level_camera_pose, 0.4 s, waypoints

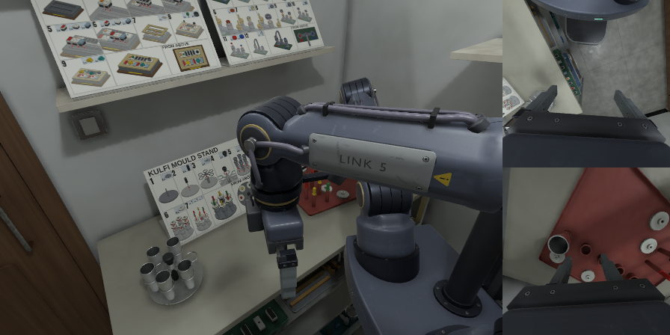R 392 593 1130, 0 100 -1, -46 -1 -89, 54. L 16 351 297, 0 100 0, 11 0 -99, 110. Base. Camera 727, -4 51 86, 100 9 0
R598648533500600499454499411054 L504588324500600500511500401110 B500500500

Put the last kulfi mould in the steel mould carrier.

R610649542500600500454500411054
